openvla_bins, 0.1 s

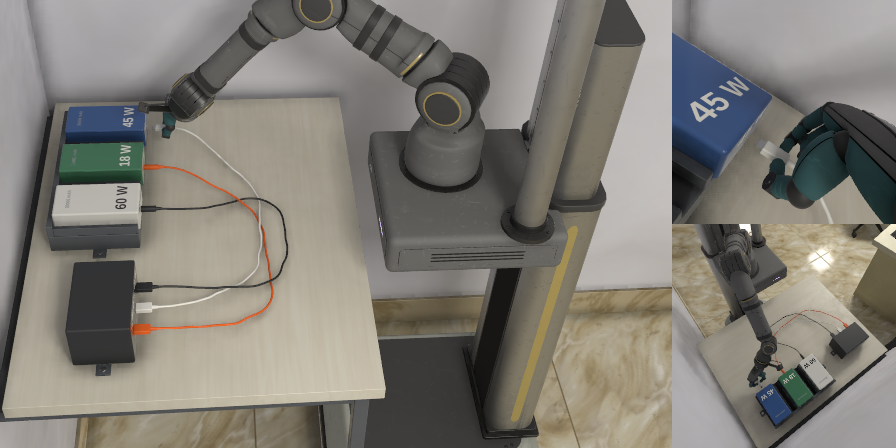R -339 -187 1934, -35 66 67, -6 -73 68, 4, tips 15 27 90, 15 48 92, 6 38 53. Base. Camera 1281, 5 -71 -70

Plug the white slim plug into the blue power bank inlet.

128 128 128 128 128 128 0 128 128 128 128 128 128 128 128 128 128 128 128
